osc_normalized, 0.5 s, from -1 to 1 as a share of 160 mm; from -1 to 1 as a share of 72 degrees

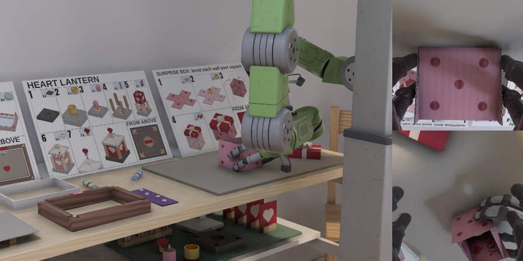R 424 -164 127, -2 1 -100, -91 42 2, 122, tips 18 -69 146, 18 69 146, -18 69 146, -18 -69 146. L 402 -35 42, 85 1 -53, -1 100 0, 87, tips 19 53 147, 18 -50 147, -18 -49 147, -18 53 147. Base. Camera -917 1236 504, 76 -62 -20, -63 -78 0

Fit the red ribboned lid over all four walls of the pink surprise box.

[-0.059, -0.605, -0.200, -0.002, -0.019, -0.261, -0.94, 0.000, 0.000, 0.000, 0.000, 0.000, 0.000, 0.000, 0.000, 0.000, 0.000, 0.000, 0.000, 0.000, 0.000, 0.000, 0.000, 0.000, 0.000, -0.14, 0.000, 0.000, 0.000, 0.000, 0.000, 0.000, 0.000, 0.000, 0.000, 0.000, 0.000, 0.000, 0.000, 0.000, 0.000]
